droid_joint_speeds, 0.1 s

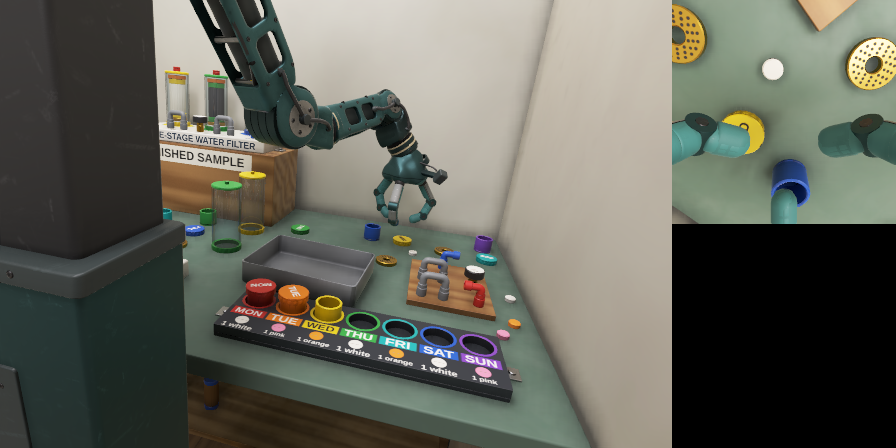R joints 27 26 75 -27 -72 -137, 497 -270 62, -1 1 -100, -35 94 1, 50, tips 0 -33 138, 29 17 138, -29 17 138. Torso joints 785. Base. Camera -343 -299 317, 93 18 -31, 22 -97 9

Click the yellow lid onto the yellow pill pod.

[0.01, 0.37, -1.03, -0.08, 0.64, 0.20, 0.66, 0.000, 0.000, 0.000, 0.000, 0.000, 0.000, 0.000, 0.000, 0.000, 0.000, 0.000, 0.000, 0.00]
